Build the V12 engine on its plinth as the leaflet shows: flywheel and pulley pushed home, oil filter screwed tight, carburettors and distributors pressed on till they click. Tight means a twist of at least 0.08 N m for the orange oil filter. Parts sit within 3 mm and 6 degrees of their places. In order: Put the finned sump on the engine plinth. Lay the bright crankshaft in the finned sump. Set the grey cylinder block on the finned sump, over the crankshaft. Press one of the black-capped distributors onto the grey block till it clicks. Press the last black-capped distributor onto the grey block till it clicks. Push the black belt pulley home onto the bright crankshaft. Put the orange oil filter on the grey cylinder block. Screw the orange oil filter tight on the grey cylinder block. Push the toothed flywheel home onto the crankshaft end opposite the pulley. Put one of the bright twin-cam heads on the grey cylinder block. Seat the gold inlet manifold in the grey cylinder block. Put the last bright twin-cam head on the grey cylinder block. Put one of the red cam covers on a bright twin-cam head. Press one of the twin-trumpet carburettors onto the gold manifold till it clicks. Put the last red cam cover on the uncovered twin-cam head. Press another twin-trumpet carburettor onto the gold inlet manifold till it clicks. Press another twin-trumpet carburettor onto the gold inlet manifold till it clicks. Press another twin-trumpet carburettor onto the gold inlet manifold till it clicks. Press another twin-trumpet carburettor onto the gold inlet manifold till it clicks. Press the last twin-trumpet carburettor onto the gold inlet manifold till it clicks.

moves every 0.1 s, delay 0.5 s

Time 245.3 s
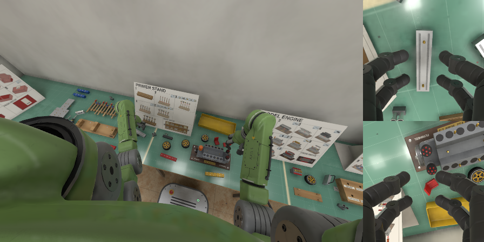C560 R572667309500600500414500551032t519476646i518523646m482524646r482476646e553621236 L429704354501600499449499414038t519527646i518473646m482474646r482527647e450631281

hold
Li500501500
Lt500496500i500504500m500503500r500496500
Lt500491500i500510500m500509500r500490500
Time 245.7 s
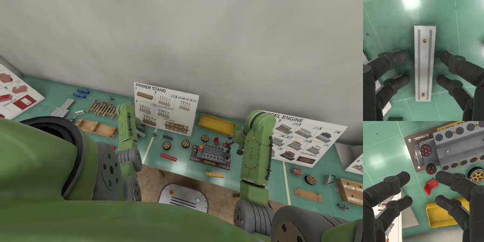C560 R572667308500600500414500551032t519476646i518523646m482524646r482476646e553621236 L428711354501600499449499414038t519527646i518473646m482474646r482527646e449633282

Lt500498500i500503500m500503500r500496500
Lt500492497i500514496m500514496r500485496
Lt500483493i500525489m500524490r500473489
Lt500476490i500533484m500532485r500465484
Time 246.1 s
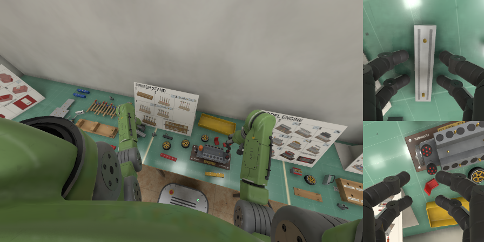C560 R572667309500600500414500551032t519476646i518523646m482524646r482476646e553621236 L427711355500600499449500414038t519527646i518473646m482474646r482527646e449633283

Li500529486
Lt500480491r500470486
L501494499
L503480499r500471486
